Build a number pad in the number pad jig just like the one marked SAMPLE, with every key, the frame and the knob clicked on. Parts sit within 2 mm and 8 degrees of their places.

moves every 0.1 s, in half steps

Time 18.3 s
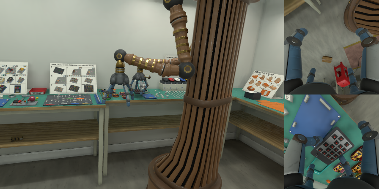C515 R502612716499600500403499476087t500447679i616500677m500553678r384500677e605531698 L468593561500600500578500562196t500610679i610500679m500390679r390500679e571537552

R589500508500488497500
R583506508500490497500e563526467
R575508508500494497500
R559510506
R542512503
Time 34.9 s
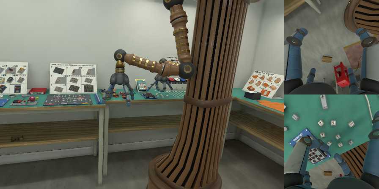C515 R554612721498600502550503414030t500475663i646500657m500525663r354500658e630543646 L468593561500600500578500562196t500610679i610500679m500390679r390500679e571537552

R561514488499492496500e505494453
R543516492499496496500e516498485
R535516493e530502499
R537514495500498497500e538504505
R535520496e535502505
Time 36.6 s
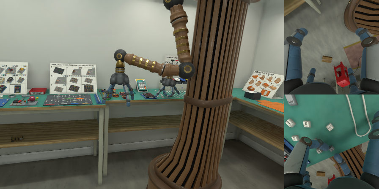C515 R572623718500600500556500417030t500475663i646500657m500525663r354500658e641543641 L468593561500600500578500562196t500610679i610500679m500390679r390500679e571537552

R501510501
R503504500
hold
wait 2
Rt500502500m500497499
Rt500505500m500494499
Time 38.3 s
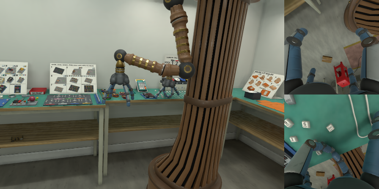C515 R571624718500600499556499417009t500486664i646500658m500514664r354500658e641543642 L468593561500600500578500562196t500610679i610500679m500390679r390500679e571537552

Rt500504497i492500506m500494496r508500506
Rt500504498i492500506r508500506
Ri492500506r508500506
Ri492500505r508500505
Ri492500505r508500505
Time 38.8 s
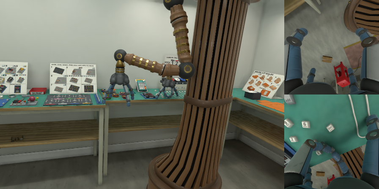C515 R571624718500600499556499417009t500486663i633500668m500514664r367500667e641543642 L468593561500600500578500562196t500610679i610500679m500390679r390500679e571537552

hold
Ri496500502r504500503
hold
hold
R503490500
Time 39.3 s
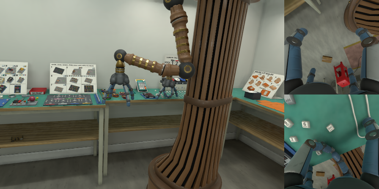C515 R572624718500600499556499417009t500486663i626500671m500514664r373500671e641543642 L468593561500600500578500562196t500610679i610500679m500390679r390500679e571537552

R500478500
R480462503501502501500
R456450507500504500500
R426454513500512500500
R401466519500520500500
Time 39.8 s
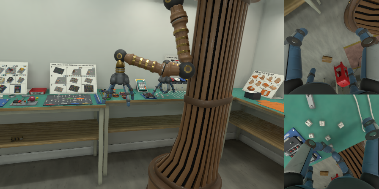C515 R559613720500600500550500413009t500486664i626500671m500514664r374500672e638544649 L468593560500600500578500562196t500610679i610500679m500390679r390500679e571537552

R389484518499524501500
R389494518499526501500
R395502516499522501500
R405506514500514503500
R429510510500508503500
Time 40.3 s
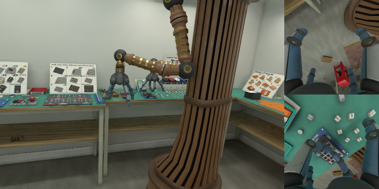C515 R530614725501600500532500405009t500486664i626500671m500514664r374500672e624542676 L468593561500600500578500562196t500610679i610500679m500390679r390500679e571537552

R452510508
R477506503
R494502500
R503500500
hold
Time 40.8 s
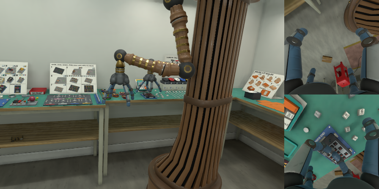C515 R525615726500600500532500405009t500486664i626500671m500514664r374500672e619540681 L468593561500600500578500562196t500610679i610500679m500390679r390500679e571537552

hold
hold
hold
R504506501500502500500
R504512501500504500500
R504512501
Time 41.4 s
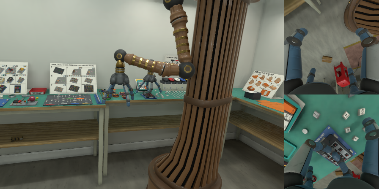C515 R526617726500600500530500405009t500486664i626500671m500514664r374500672e619540681 L468593561500600500578500562196t500610679i610500679m500390679r390500679e571537552

R503510500
R503506500
R501504499
R503502500
hold
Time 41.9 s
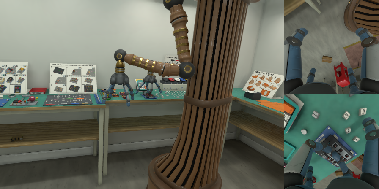C515 R526618726500600500530500405008t500487663i626500671m500514663r374500672e619540681 L468593561500600500578500562196t500610679i610500679m500390679r390500679e571537552

hold
Rt500502499m500497498
Rt500499500m500499500
R503498500m500501500
R503496500t500498500m500502500
R500490508503500503500t500497500m500503500
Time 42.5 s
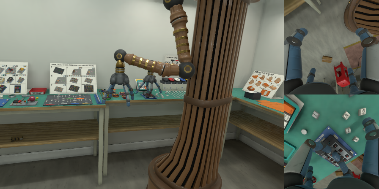C515 R526618727500600500530500405010t500485663i626500671m500515663r374500672e619540681 L468593561500600500578500562196t500610679i610500679m500390679r390500679e571537552

R497486514507500504500t500493500i508500495m500507500r492500495
R494490523511500503500t500490500i512500493m500509500r487500491
R493496527513500504500i512500492r485500489
R495500521508500503500t500496500i511500492r488500491
R501504507i508500493r492500494
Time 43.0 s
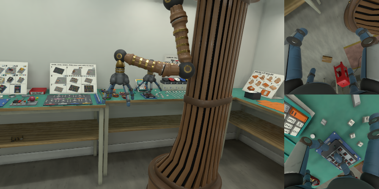C515 R524616733497600508530509405029t500475663i640500662m500524663r357500660e619540681 L468593561500600500578500562196t500610679i610500679m500390679r390500679e571537552

R503506500i507500495r496500496
R501508499
R501510499r498500498
R503512500m500501500r495500496
R503512500r495500496
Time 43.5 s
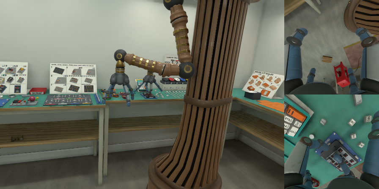C515 R524618732497600508530509405028t500475663i646500658m500523660r356500660e619540681 L468593560500600500578500562196t500610679i610500679m500390679r390500679e571537552

R503512503m500503503r496500496
Rr499500499
R503508503m500504506r499500499
Rm500505506r497500497
Rm500506507
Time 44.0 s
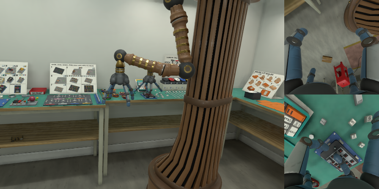C515 R523619732497600508530508405027t500475663i646500658m500522659r356500660e619540682 L468593560500600500578500562196t500610679i610500679m500390679r390500679e571537552

R504506501
R504494501m499507508
R508480503m499507508
R528472515m500507506
R552470530m500501500
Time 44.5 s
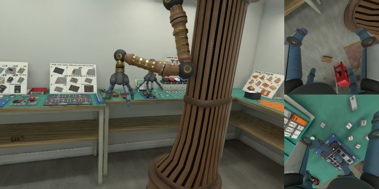C515 R527614735497600509530509405034t500475663i646500658m499529668r357500660e621541680 L468593561500600500578500562196t500610679i610500679m500390679r390500679e571537552

R577478545499502499500m501497496
R591486556496504499500
R597494562494504497500m500497497
R598500564493504496500
R598502564493504496500m500499499
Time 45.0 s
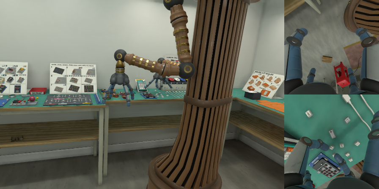C515 R553612751498600504527504404031t500475663i646500658m500525663r357500660e628542675 L468593561500600500578500562196t500610679i610500679m500390679r390500679e571537552

R595506561494504497500
R588518553
R576530546499502499500
R553536532
R531532520
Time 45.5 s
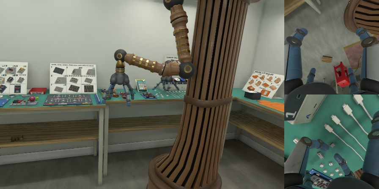C515 R573619763499600500526501403030t500475663i646500658m500525663r357500660e631543676 L468593561500600500578500562196t500610679i610500679m500390679r390500679e571537552

R517518509
hold
R500500497
hold
hold
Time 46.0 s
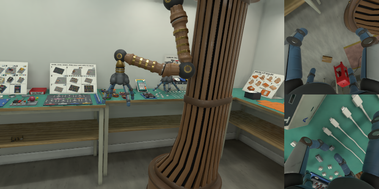C515 R574621763500600501525501403030t500475663i646500658m500525663r357500660e632543676 L468593561500600500578500562196t500610679i610500679m500390679r390500679e571537552

hold
hold
R501510499497500500500
R501518499496502499500
R500516500
R500510500
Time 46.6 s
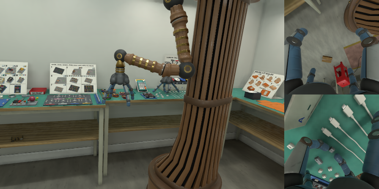C515 R573624763500600499525499403030t500475663i646500658m500525663r357500660e631542678 L468593561500600500578500562196t500610679i610500679m500390679r390500679e571537552

R503504500
hold
hold
hold
Rt500505500m500495500r497500498
hold
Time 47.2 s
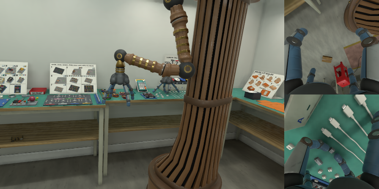C515 R574624763500600499525499403026t500478663i646500658m500523663r356500659e631542678 L468593561500600500578500562196t500610679i610500679m500390679r390500679e571537552

Rt500505500m500495500
Rt500505500m500495500
Rt500505500m500495500
Rt500505500m500495500
Rt500505500m500495500
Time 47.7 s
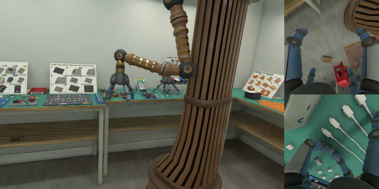C515 R574624763500600499525499403012t500485663i646500658m500517663r354500657e631542678 L468593561500600500578500562196t500610679i610500679m500390679r390500679e571537552

Rt500505500m500495500
Rt500505500m500495500
Rt500501498i499500501m500497497r501500501
Rt500502496i495500504m500495495r506500505
Ri493500506r508500506
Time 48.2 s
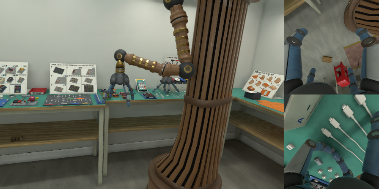C515 R574624763500600499525499403009t500486663i643500660m500515663r357500660e631542678 L468593561500600500578500562196t500610679i610500679m500390679r390500679e571537552

Ri492500506r508500506
Rt500503498i492500506m500496497r508500506
Ri492500506r506500505
Ri492500505r506500504
Ri494500504r507500505
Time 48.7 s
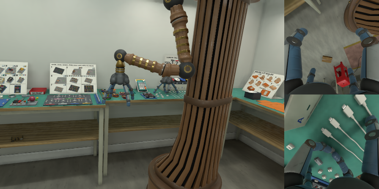C515 R574624763500600499525499403009t500486663i631500669m500515663r368500668e631542678 L468593561500600500578500562196t500610679i610500679m500390679r390500679e571537552

Rr507500504
Ri497500502
R501494499
R501484499
R493470493
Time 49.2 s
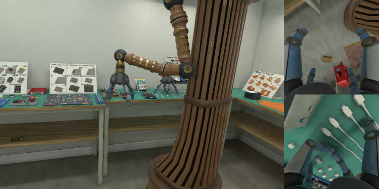C515 R573622763500600499525499403009t500486663i627500671m500515663r373500671e631542678 L468593561500600500578500562196t500610679i610500679m500390679r390500679e571537552

R478456480
R459452461500498500500
R437458444500496500500
R423472433500494500500
R416488428500494500500
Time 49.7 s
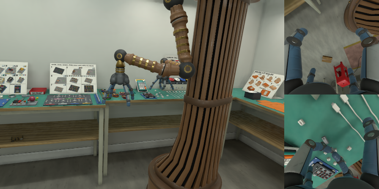C515 R560612752500600500527500404009t500486663i627500671m500515663r373500671e630543675 L468593561500600500578500562196t500610679i610500679m500390679r390500679e571537552

R416496428499494501500
R418500427499494501500
R422502431
R429506438500496503500
R441510448
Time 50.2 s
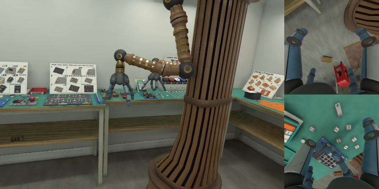C515 R537613733500600501531500405009t500486663i627500671m500515663r373500671e624542677 L468593561500600500578500562196t500610679i610500679m500390679r390500679e571537552

R458514460
R476510478499500501500
R493504493
hold
hold
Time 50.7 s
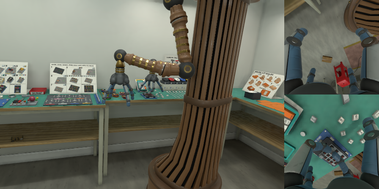C515 R530615727500600500532500405009t500486663i627500671m500515663r373500671e622541678 L468593561500600500578500562196t500610679i610500679m500390679r390500679e571537552

hold
hold
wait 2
R503506500500502500500
R501510501
R501512501
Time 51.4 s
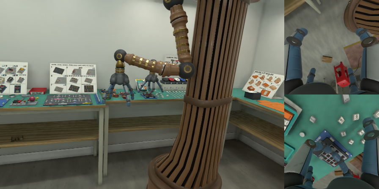C515 R530616728500600500531500405009t500486663i627500671m500515663r373500671e622541678 L468593561500600500578500562196t500610679i610500679m500390679r390500679e571537552

R503510500
R503506500
R503504500
hold
hold
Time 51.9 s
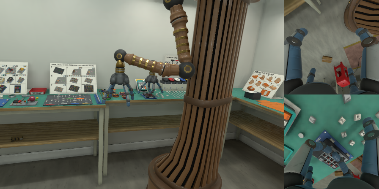C515 R530618728500600500531500405008t500487662i627500671m500514663r373500671e622541678 L468593561500600500578500562196t500610679i610500679m500390679r390500679e571537552

Rt500501499m500498499
Rt500500501m500499500
R503498500t500499500m500501500
R503494500t500498500m500502500
R500490506504500501500t500497500m500503500
R497486514508500503500t500492500i509500494m500508500r491500494
R494488523511500503500t500490500i514500490m500509500r487500492
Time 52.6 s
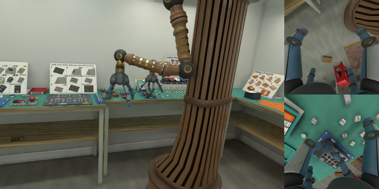C515 R530616730499600503531503405015t500483663i628500671m500517663r372500670e622541678 L468593561500600500578500562196t500610679i610500679m500390679r390500679e571537552

R493494527513500504500i515500489r487500491
R497500520510500504500i511500492r490500492
R500504506504500501500i506500495r493500494
R503508500i504500497r494500495
R503510500
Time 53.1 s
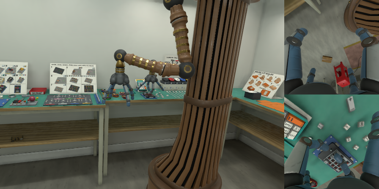C515 R528617734497600509531510405030t500475663i645500659m500525663r356500659e622541678 L468593561500600500578500562196t500610679i610500679m500390679r390500679e571537552

R503510500
R501510499
R501510501m500501502
R501510501
Rm499503504
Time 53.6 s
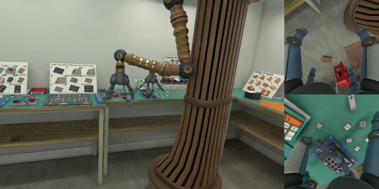C515 R528619733497600509531510405028t500475663i646500658m501522660r355500658e622541678 L468593560500600500578500562196t500610679i610500679m500390679r390500679e571537552

R504508501m499504505
hold
Rm499505506
R503506500m499506507
R503492500
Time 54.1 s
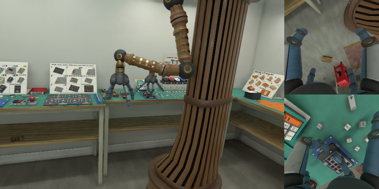C515 R528618734497600509531509405027t500475663i646500658m500522660r355500658e622541678 L468593561500600500578500562196t500610679i610500679m500390679r390500679e571537552

R507478502m499507507
R525466503m500506505
R551458509501502501500m501500499
R582470515500506500500m501497496
R607486521500512500500
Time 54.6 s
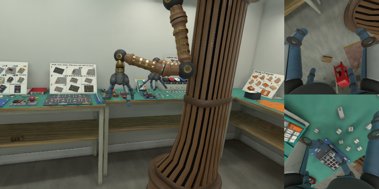C515 R538611736497599510529510405032t500475663i646500658m500527665r355500658e627543671 L468593561500600500578500562196t500610679i610500679m500390679r390500679e571537552

R617496526500526500500
R620500526499540499500
R620502526497548497500
R620502526497552497500
R620500526499558499500
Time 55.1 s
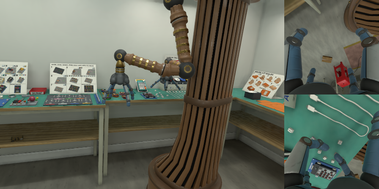C515 R571610742500600508493508401031t500475663i646500658m500525663r355500658e636544655 L468593561500600500578500562196t500610679i610500679m500390679r390500679e571537552

R618500524499562499500e506498460
R618500524497566500500
R618500524497570500500
R618500524499572499500
R620500526499574499500
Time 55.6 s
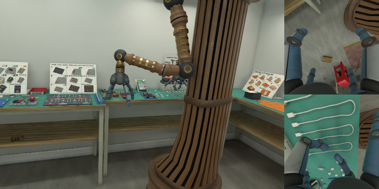C515 R600610748503600506439506421031t500475663i646500658m500525663r355500658e637544647 L468593561500600500578500562196t500610679i610500679m500390679r390500679e571537552

R617498526499574501500
R616498527499574501500
R616500533499576501500
R614500540499576501500
R611500545499574501500
